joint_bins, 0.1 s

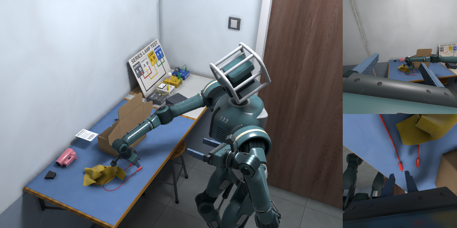R joints 71 4 -76 39 67 -110 -3, 525 -140 69, -37 -26 -89, 58 -81 0, 28. L joints 13 64 53 120 -59 75 -22, 329 338 549, 68 -73 -7, -72 -65 -25, 110. Torso joints 443. Base. Camera 659 1361 1460, -18 -80 -58, -98 22 0

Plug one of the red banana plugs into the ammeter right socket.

128 127 128 127 128 128 127 64 128 128 128 128 128 128 128 255 128 128 128 128
